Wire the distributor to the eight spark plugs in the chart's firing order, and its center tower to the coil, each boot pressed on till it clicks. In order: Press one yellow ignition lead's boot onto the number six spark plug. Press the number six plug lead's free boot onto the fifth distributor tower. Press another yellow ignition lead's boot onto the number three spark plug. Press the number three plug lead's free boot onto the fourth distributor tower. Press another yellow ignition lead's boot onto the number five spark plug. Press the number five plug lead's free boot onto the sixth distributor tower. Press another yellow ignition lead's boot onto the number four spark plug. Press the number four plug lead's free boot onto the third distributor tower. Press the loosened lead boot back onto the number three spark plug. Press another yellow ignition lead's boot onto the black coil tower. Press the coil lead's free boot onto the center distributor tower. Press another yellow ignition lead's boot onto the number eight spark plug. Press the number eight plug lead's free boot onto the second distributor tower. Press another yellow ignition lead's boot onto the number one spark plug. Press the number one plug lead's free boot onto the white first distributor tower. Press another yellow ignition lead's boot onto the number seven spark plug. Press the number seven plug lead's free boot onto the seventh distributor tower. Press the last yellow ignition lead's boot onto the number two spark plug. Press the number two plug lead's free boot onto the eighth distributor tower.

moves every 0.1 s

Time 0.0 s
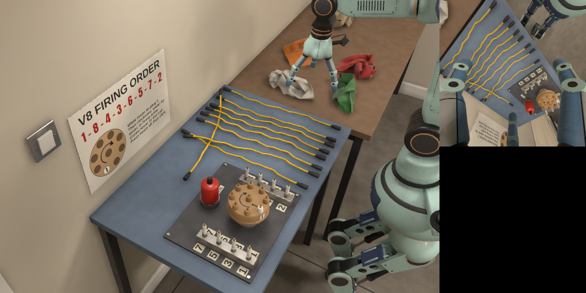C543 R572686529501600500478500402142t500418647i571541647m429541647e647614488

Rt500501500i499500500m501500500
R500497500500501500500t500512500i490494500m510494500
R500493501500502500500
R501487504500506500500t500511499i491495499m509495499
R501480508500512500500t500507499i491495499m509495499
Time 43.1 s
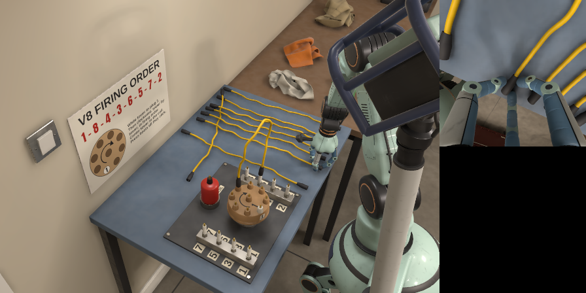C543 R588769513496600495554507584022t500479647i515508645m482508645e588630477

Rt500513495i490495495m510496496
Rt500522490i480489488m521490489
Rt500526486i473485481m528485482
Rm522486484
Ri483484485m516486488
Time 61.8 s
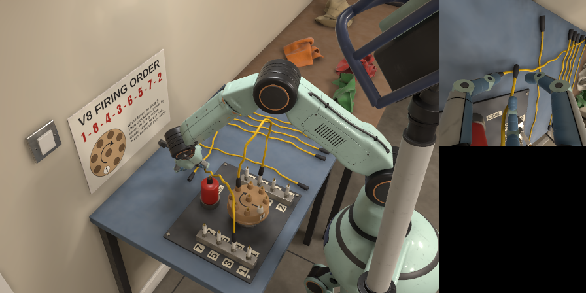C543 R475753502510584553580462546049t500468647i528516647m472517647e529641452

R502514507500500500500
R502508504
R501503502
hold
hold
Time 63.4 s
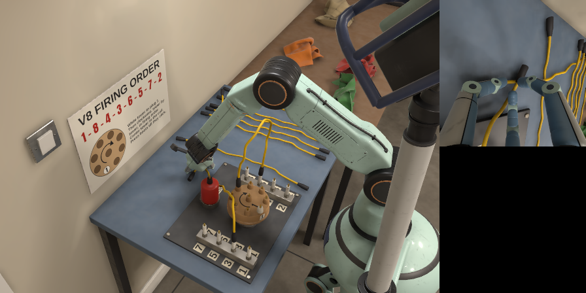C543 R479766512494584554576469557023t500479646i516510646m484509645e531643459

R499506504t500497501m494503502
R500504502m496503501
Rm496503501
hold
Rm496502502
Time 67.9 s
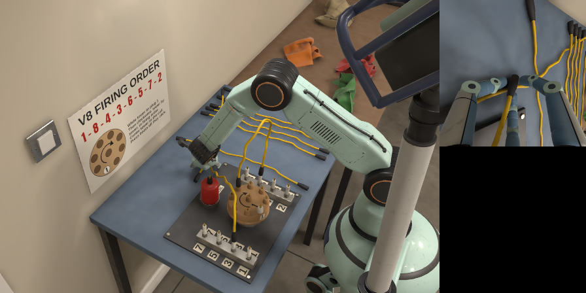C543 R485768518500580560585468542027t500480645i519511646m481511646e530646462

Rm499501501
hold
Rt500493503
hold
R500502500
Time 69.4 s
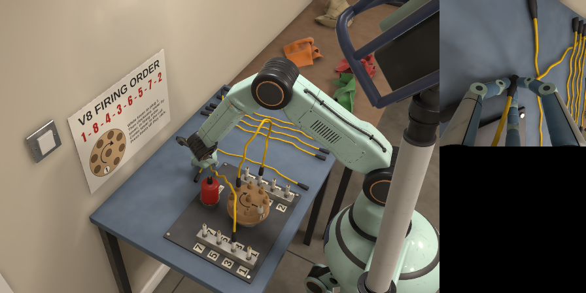C543 R485767518502583556585469542012t500487647i513508647m489507647e530646463

Rt500522487i473484481
Rt500520489i475485483m524485483
hold
hold
R500496500
R500490500499499499500
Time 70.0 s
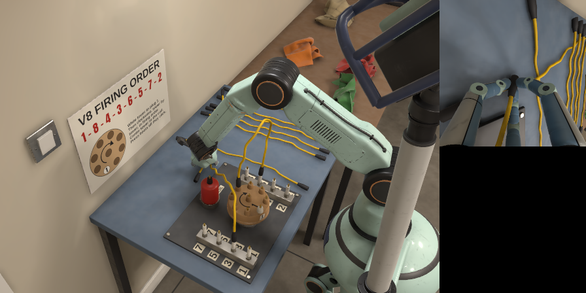C543 R485767518502583556585469542010t500488646i513508647m491508646e530646462

R499480499499498498500
R498471499499495496500
R495462497498491491500
R492455495498487487500
R489452492497483484500t500522487i473484480m525483480
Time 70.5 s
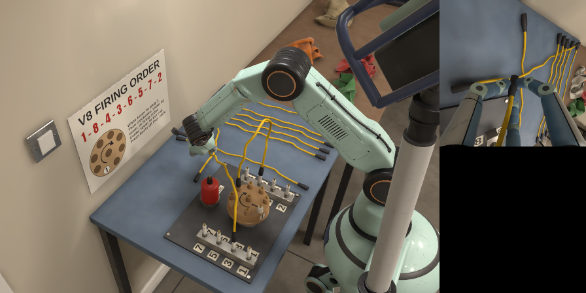C543 R483749517505584555574460554010t500488646i513507647m491508646e536636459

R486452489495480482500t500524485i470483477m528482477
R485454485494479480500t500525484i469482475m529481475
R485454482494478480500
R486456477494478481500
R488459472493478481500
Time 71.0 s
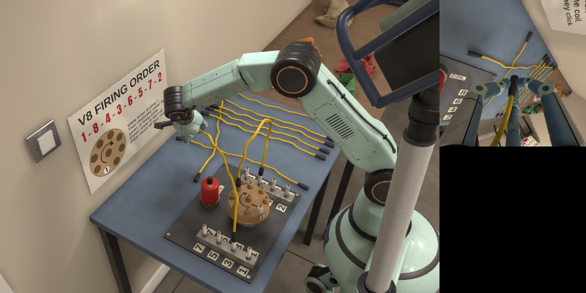C543 R475723508514586550529448581010t500488646i512507647m491508646e539630453

R490464467493478481500
R492467463492477481500
R496472459491477481500
R500477456491478482500
R503482453491478483500
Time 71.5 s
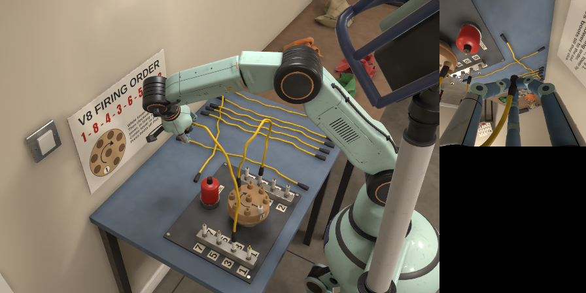C543 R472706487524586544475462589010t500488646i512507647m491508646e539628444

R507488452490478483500
R512494453490479483500
R517499454490481485500
R524507458491485488500
R529514464494489491500
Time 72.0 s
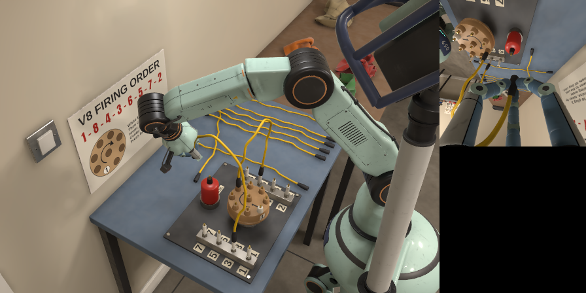C543 R480704461532586539436489576010t500488646i512507647m491508646e542623435

R532520472496494495500
R535525480498497497500
R534528489
R530529497
R525527503
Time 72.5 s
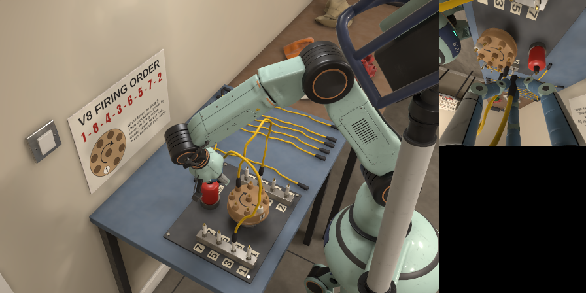C543 R498718451534585539431495572010t500488646i512507647m491508646e549618432

R520524507
R514519508
R509514507
R505508504
R503505502
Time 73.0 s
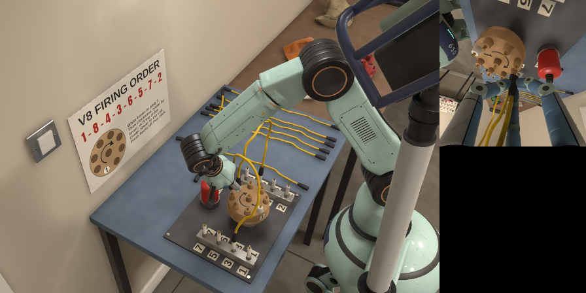C543 R505727454535586538431496572010t500488646i512507647m491508646e549617433

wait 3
R500500500
Rm528480476
hold
hold
R500502500498500503500
R500504499496500506500
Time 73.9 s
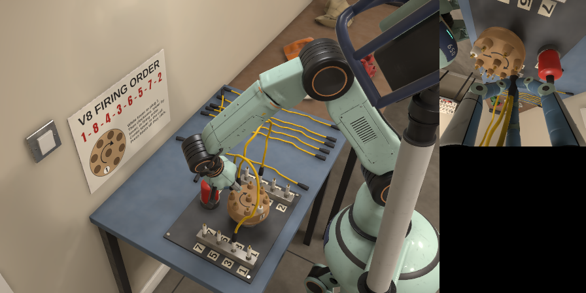C543 R506728455534586538431495572010t500488646i512507647m491508646e550617434

R501504499496500507500
R501504500497500507500
R501505501498500505500
R501505502
R501504503
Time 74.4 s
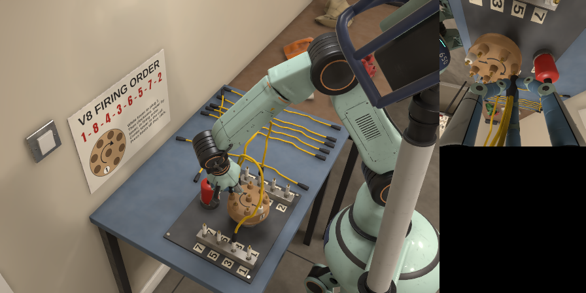C543 R506731455524591533432492572010t500488646i512507647m491508646e553615435

R501503503
R502503503
R502503502t500523486i472483478m525482479
R501503501t500518490i477486484m520485485
R500505501t500520488i474484481m523483482
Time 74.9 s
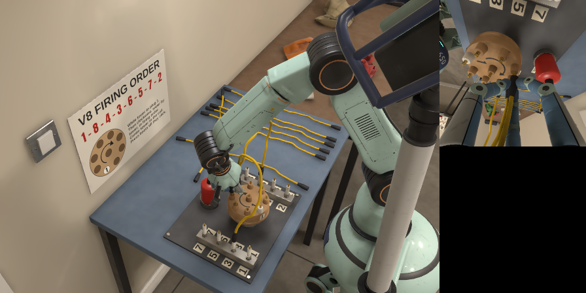C543 R506732456524591533432492572010t500488646i512508646m491508646e553615435

R500508500t500523486i472483478m526481479
R500511499t500525485i469481475m528480476
R500514500t500524485i470481476m529480476
R500516500
R501515501
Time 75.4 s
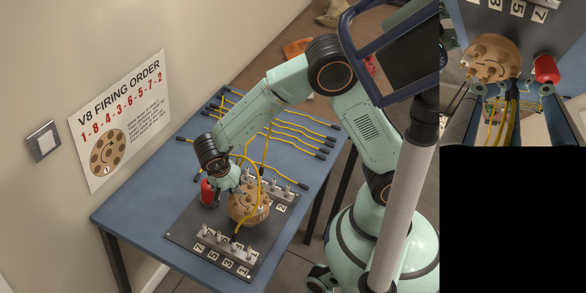C543 R506734455524591533431492572009t500490644i510510645m491510646e551616435

R501514501
R501512501
R501510501
hold
R501510501
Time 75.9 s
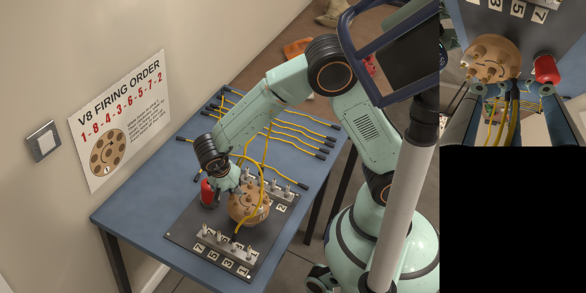C543 R506734455524591533431492572009t500491644i510510646m491511646e552616435

hold
hold
R501507501
R501503501
R501498501
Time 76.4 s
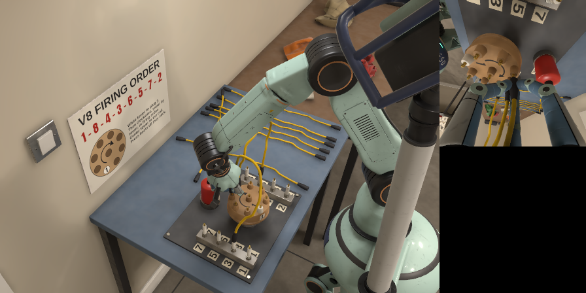C543 R506733455524591533431492572009t500490645i510510646m491510646e552616435

R501492501
R501490501
R500492500
R500496500
hold
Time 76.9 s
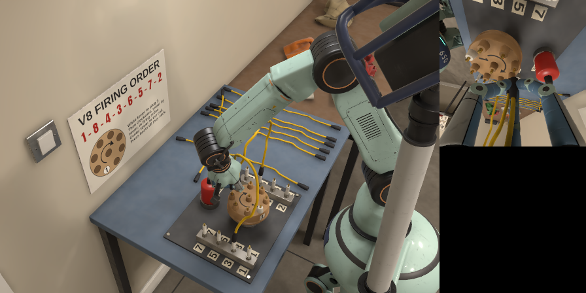C543 R506730456524591533431492572009t500489645i510509646m491509646e554614435

hold
hold
hold
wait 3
R500501499498500502500
R500503498496500505500
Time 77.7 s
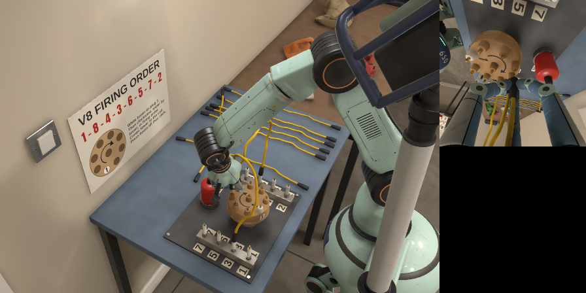C543 R506730455523592532432492573009t500489645i510509646m491509646e555614436

R501504497495500507500
R501504498496500506500
R501504499498500503500
R500504501499500501500
R501504502
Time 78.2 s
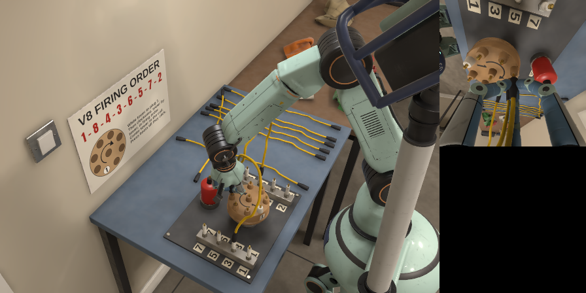C543 R506732455516595527432490573009t500489645i510509646m491509646e558612436

R502504503
R502503503
R501503502
R500503501
R500505501
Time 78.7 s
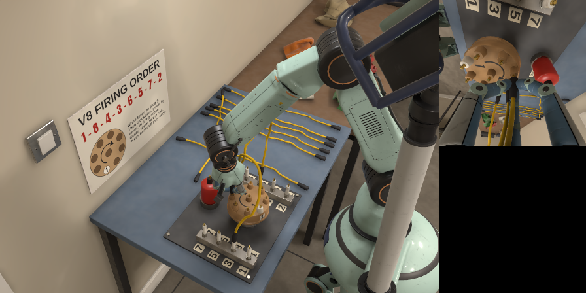C543 R507734455516595527432491573009t500489645i510509646m491509646e557612437

R500507500
R500509501
R500511501
R499513501
hold
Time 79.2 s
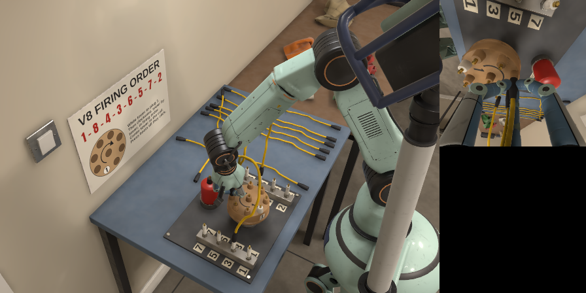C543 R507736455516595527433491573009t500489645i510509646m491509646e555613437

hold
R500506502
R500505502
R500505502
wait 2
R499501502
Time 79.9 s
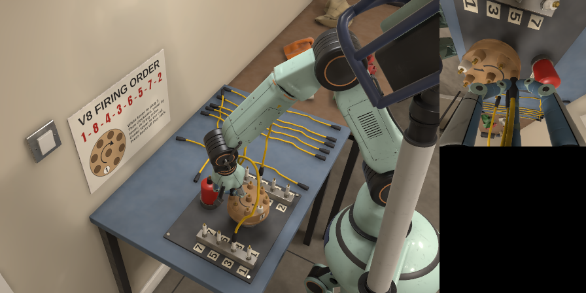C543 R507736455516595527432490573009t500489645i510509646m491509646e556613437

R500497502
hold
hold
R500498501
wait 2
R500500501t500513494i484490490m515489490
R500501501t500501500i499500500m501500500
Rt500498500i502501500m498501500
Rt500496500i503502500m497502500
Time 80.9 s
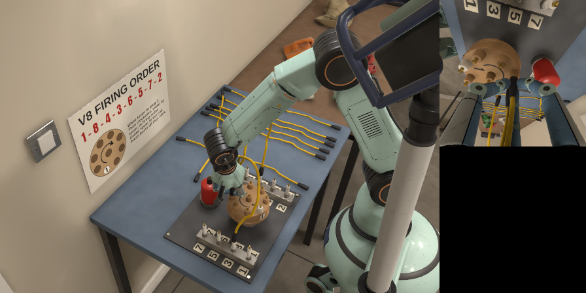C543 R507736455516595527433491573013t500486646i513510647m490510647e556613437

Rt500489499i509504499m489505499
Rt500477499i522511499m478510499
R499499500t500479500i518508500m481508500
R499497499t500487501i511505501m483506500
R497493497t500497501m488503500
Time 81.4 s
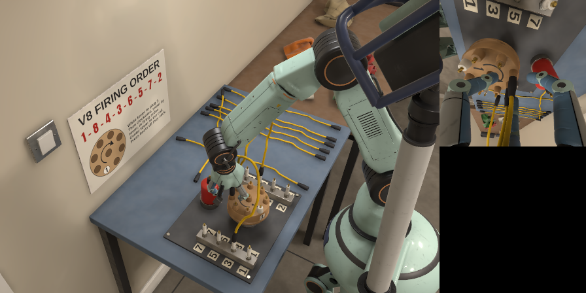C543 R506735455516595527432491573054t500464646i531518646m473519646e556613437

R494488494m490501500
R488481490m495500500
R482473485m502499500
R477466482m504498501
R473462481
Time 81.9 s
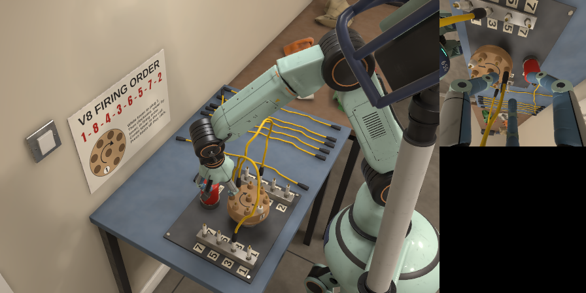C543 R497721448516595527432490573057t500464647i531518647m467519647e558612434

R469467487500501502500m503499500
R466475496500503503500
R464484510500505504500
R463491522500507505500
R468495534501508505500
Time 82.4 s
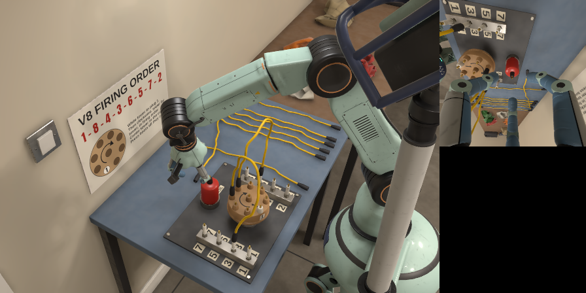C543 R480710450512596526439487578056t500464647i531518647m469518646e551616434

R476496542502509505500
R489494548502510505500
R501492551502511504500
R511490550502511503500
R518489548502511502500
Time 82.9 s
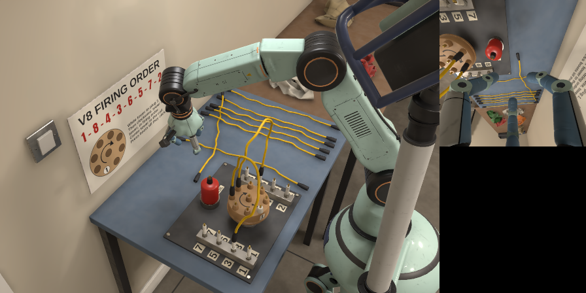C543 R477706479511596526458480589056t500464647i531518647m469518646e549618443

R525488546502511502500
R529488545503510501500
R532489543503509502500
R534490541504509504500
R537490540507508506500
